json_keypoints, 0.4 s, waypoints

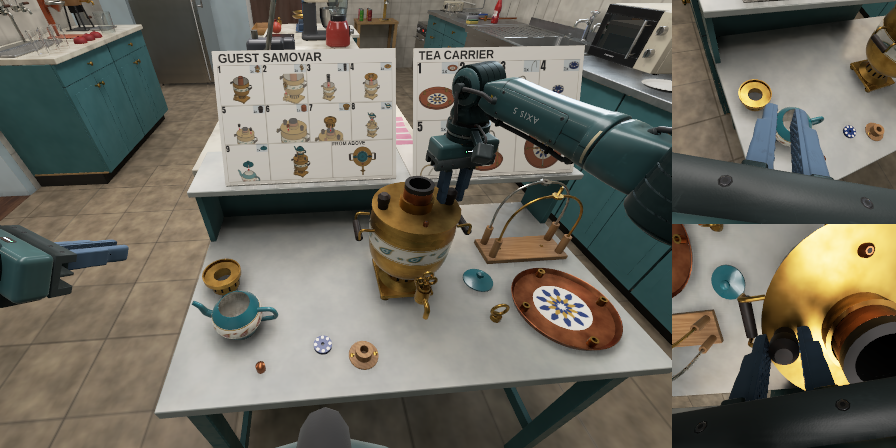R 616 -246 993, -1 -2 -100, -17 99 -2, 26. L 423 294 1048, 72 -38 -58, -46 -89 0, 14. Base. Camera 114 -3 1348, 76 -2 -64, -3 -100 0
{"right": {"points": [617.7, -242.8, 1113.2, 619.8, -268.1, 993.7, 612.2, -223.2, 992.8]}, "left": {"points": [335.9, 339.7, 1117.3, 414.7, 279.1, 1048.0, 430.4, 309.1, 1047.9]}, "base": [0.0, 0.0, 0.000]}

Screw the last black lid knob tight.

{"right": {"points": [618.3, -243.4, 1113.3, 615.4, -264.7, 993.7, 616.7, -226.9, 992.9]}, "base": [-0.2, 0.1, 0.000]}
